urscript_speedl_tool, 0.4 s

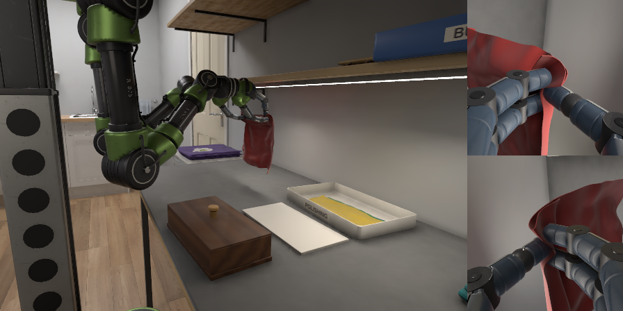R 107 64 996, 68 66 32, -60 75 -28, 0, tips 0 -4 144, 12 7 146, -12 6 147. L 32 70 1153, 67 67 32, 61 -74 29, 0, tips 0 7 144, 12 -4 146, -12 -4 146. Base. Camera 1147, 0 20 98, 100 -1 0

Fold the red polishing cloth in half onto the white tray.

speedl(in_tool([-0.006, 0.000, 0.000, 0.00, 0.00, 0.00]), a=5) # right
rq_move(255) # right
set_thumb([0.000, 0.000, 0.000]) # right
set_index([0.000, 0.000, 0.000]) # right
set_middle([0.000, 0.000, 0.000]) # right
speedl(in_tool([0.006, -0.001, 0.000, 0.00, 0.00, 0.00]), a=5) # left
rq_move(255) # left
set_thumb([0.000, 0.000, 0.000]) # left
set_index([0.000, 0.000, 0.000]) # left
set_middle([0.000, 0.000, 0.000]) # left
set_base([0.000, -0.054, 0.000])
